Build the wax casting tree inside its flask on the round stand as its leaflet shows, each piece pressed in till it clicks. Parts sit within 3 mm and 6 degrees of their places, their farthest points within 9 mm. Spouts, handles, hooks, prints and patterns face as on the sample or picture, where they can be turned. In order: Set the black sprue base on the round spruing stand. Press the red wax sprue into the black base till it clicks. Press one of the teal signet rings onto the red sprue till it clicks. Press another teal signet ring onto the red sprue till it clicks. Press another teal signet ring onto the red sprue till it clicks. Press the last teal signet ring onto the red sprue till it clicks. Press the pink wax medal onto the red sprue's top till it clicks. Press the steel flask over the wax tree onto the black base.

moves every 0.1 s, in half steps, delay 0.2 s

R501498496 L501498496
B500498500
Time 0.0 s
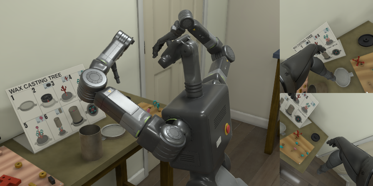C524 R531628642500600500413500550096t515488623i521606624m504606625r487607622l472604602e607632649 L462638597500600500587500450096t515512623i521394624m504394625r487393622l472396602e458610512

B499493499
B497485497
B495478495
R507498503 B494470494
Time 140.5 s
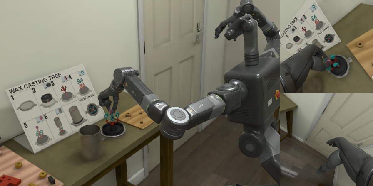C524 R628628724500600500422500562096t515488623i521606624m504606625r487607622l472604602e704633719 L465670581500600500580500440000t515463625i516442626m506456574r490460566l478461560e531649510

hold
Lt501492498i501504498l501499499
Lt501490498i501505498m500500497r500500497l501500497
Ll501500497
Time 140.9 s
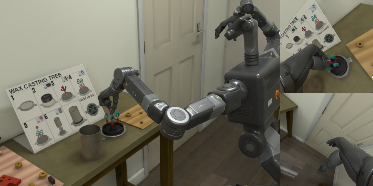C524 R628628724500600500422500562096t515488623i521606624m504606625r487607622l472604602e704633719 L465669581500600500580500440000t515462625i516446626m506456574r490460566l478461560e531649510

Lm500500497r500500497
Lt500493498i501506498m500500497r500500497l500500497
Lm501500497
hold
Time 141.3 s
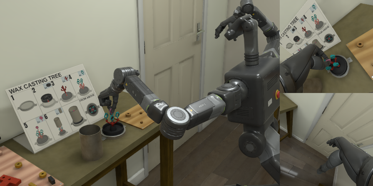C524 R628628723500600500422500562096t515488623i521606624m504606625r487607622l472604602e704633719 L465669581500600500580500440000t515460625i516445626m506456571r490460563l479461557e531649510

Lm500500497r500499498l500499499
L500496500
L500494500
hold
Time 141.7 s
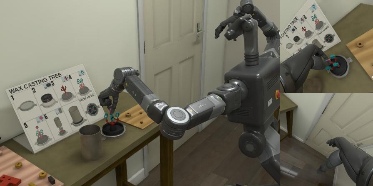C524 R628628724500600500422500562096t515488623i521606624m504606625r487607622l472604602e704633719 L465669581500600500580500440000t515460625i516445626m506456567r490459560l478460554e531649510

hold
hold
hold
hold
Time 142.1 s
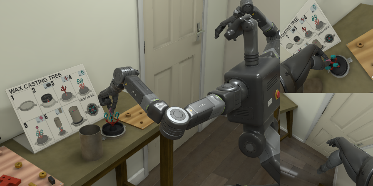C524 R628628724500600500422500562096t515488623i521606624m504606625r487607622l472604602e704633719 L465669581500600500580500440000t514460625i516445626m506456566r490459559l478460554e531649510

hold
hold
L502496502
hold
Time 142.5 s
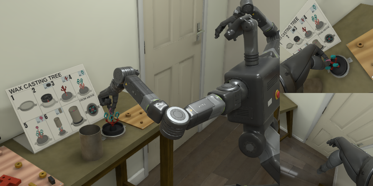C524 R628628724500600500422500562096t515488623i521606624m504606625r487607622l472604602e704633719 L465669581500600500580500440000t514460625i516445626m506456566r490459559l478460554e531649510

hold
L502496500
hold
hold
